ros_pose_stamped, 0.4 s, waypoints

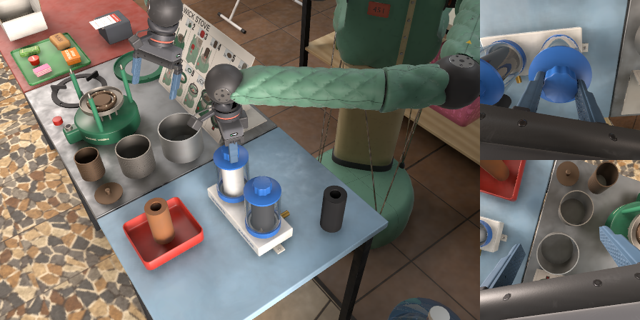R 643 -593 281, 32 -19 -93, -18 -97 13, 108. L 747 -352 195, 0 0 -100, -85 -53 0, 43. Base. Camera 1513 -63 1002, -66 -23 -72, -28 96 -5
right_pose: {position: {x: 0.6426, y: -0.5928, z: 0.2806}, orientation: {x: 0.979, y: -0.080, z: 0.168, w: 0.082}}
right_gripper: {position: 0.1075}
left_pose: {position: {x: 0.7467, y: -0.3523, z: 0.1948}, orientation: {x: 0.874, y: -0.486, z: -0.001, w: 0.000}}
left_gripper: {position: 0.0428}
base: {forward: 0.0000, left: 0.0000, turn_left: 0.000}

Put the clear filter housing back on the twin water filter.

right_pose: {position: {x: 0.6427, y: -0.5930, z: 0.2804}, orientation: {x: 0.979, y: -0.081, z: 0.168, w: 0.081}}
left_pose: {position: {x: 0.7476, y: -0.3524, z: 0.1937}, orientation: {x: 0.959, y: -0.282, z: -0.002, w: 0.000}}
left_gripper: {position: 0.0668}
